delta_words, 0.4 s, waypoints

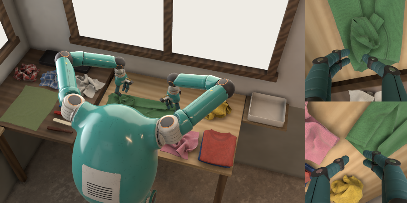R 81 1548 1305, 0 100 0, -54 0 84, 30, tips 0 -24 146, 12 23 147, -12 23 147. L -216 1578 1470, 0 100 0, -56 0 -83, 27, tips 0 22 146, 12 -21 147, -12 -21 147. Base. Camera 2407, -2 75 66, 100 2 0

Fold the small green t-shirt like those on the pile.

R right 0t500500500i500500500m500500500 L right 3 down 13 away 1 ccw 12 close 1t500500500i500500500m500500500 B500500500
